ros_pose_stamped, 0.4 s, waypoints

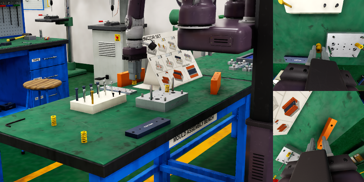R 329 -453 179, 1 0 -100, -63 -78 -1, 26. L 401 58 147, 0 1 -100, -19 -98 -1, 19. Base. Camera -541 1332 487, 57 -78 -25, -81 -59 -2
right_pose: {position: {x: 0.3293, y: -0.4529, z: 0.1788}, orientation: {x: -0.943, y: 0.334, z: -0.002, w: 0.002}}
right_gripper: {position: 0.0258}
left_pose: {position: {x: 0.4013, y: 0.0583, z: 0.1471}, orientation: {x: -0.996, y: 0.094, z: -0.001, w: 0.007}}
left_gripper: {position: 0.0188}
base: {forward: 0.0000, left: 0.0000, turn_left: 0.000}

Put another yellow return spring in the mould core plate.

right_pose: {position: {x: 0.3293, y: -0.4530, z: 0.1788}, orientation: {x: -0.943, y: 0.334, z: -0.003, w: 0.003}}
left_pose: {position: {x: 0.3640, y: -0.0864, z: 0.1500}, orientation: {x: -0.988, y: 0.152, z: 0.001, w: 0.001}}
left_gripper: {position: 0.0001}
base: {forward: 0.0001, left: 0.0001, turn_left: 0.000}
